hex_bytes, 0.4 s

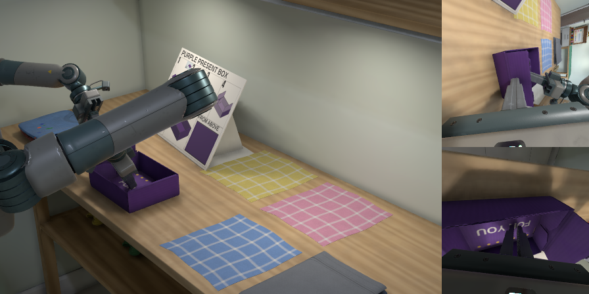R -291 933 1854, 11 82 56, -55 -42 73, 9. L -357 855 1937, 46 65 -61, 39 -76 -51, 0. Base. Camera 1754, -1 41 91, 100 3 0

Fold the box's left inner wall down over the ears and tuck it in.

800800800800800800ECD80583B84E808801801C96800800800
